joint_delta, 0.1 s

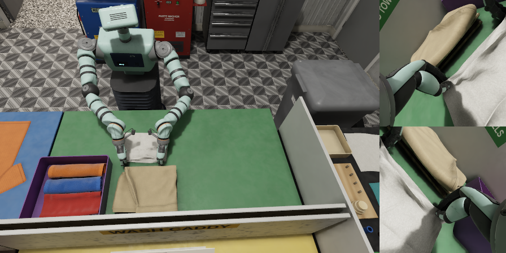R joints 92 10 -57 37 62 -69 62, 725 32 821, 2 1 -100, 99 13 2, 1, tips 13 34 102, 17 46 104, 3 48 104. L joints 69 41 -37 68 65 -76 50, 721 222 819, 2 0 -100, -100 7 -2, 0, tips 13 -35 103, 18 -48 105, 3 -47 104. Torso joints 159. Base. Camera 1296 312 1953, -58 5 -81, 2 100 5

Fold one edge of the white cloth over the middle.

R501517509543512456523499t500504499i500497499m500499500 L505510505522521463518499t500496499i500505499m500502499 B500500500
